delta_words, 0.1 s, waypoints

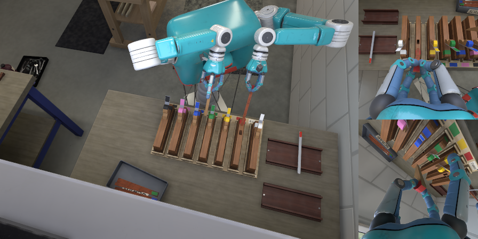R 76 833 531, -14 83 -53, 97 0 -25, 5, tips 0 -9 122, 75 0 122, 0 10 122, -75 0 122. L 254 874 549, -16 75 -64, -81 -47 -35, 2, tips 0 8 123, 9 0 122, 0 -8 122, -8 0 122. Base. Camera 1126, -6 90 43, 100 7 0

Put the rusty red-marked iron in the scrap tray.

R right 1 ccw 1 close 5t500530472i501500500m500459455r500500500 L left 3 up 60 near 14 tipnear 5 tipleft 1 close 2t500496498i492500496m500508496r504500497 B500500500
